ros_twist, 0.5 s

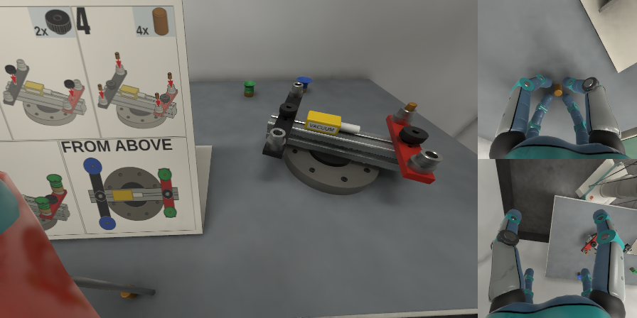R 491 -309 360, 0 0 -100, 0 100 0, 126, tips 0 -73 123, 72 0 123, 0 72 123, -72 0 123. L 193 615 17, 1 1 -100, -75 -66 -1, 28, tips 0 20 123, 21 0 123, 0 -20 123, -21 0 123. Base. Head 34 46. Camera 143 45 256, 58 39 -72, 56 -83 0

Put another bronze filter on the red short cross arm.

right_twist: {linear: {x: 0.000, y: 0.000, z: 0.000}, angular: {x: 0.00, y: 0.00, z: 0.00}}
right_gripper: {position: 0.126}
right_thumb: {thumb_x: 0.000, thumb_y: 0.000, thumb_z: 0.000}
right_index: {index_x: 0.000, index_y: 0.000, index_z: 0.000}
right_middle: {middle_x: 0.000, middle_y: 0.000, middle_z: 0.000}
right_ring: {ring_x: 0.000, ring_y: 0.000, ring_z: 0.000}
left_twist: {linear: {x: 0.000, y: 0.000, z: 0.000}, angular: {x: 0.00, y: 0.00, z: 0.00}}
left_gripper: {position: 0.014}
left_thumb: {thumb_x: 0.000, thumb_y: -0.017, thumb_z: 0.000}
left_index: {index_x: -0.016, index_y: 0.000, index_z: 0.000}
left_middle: {middle_x: 0.000, middle_y: 0.011, middle_z: 0.000}
left_ring: {ring_x: 0.018, ring_y: 0.000, ring_z: 0.000}
cmd_vel: {linear: {x: 0.000, y: 0.000}, angular: {z: 0.000}}
head: {pan: 0.00, tilt: 0.00}
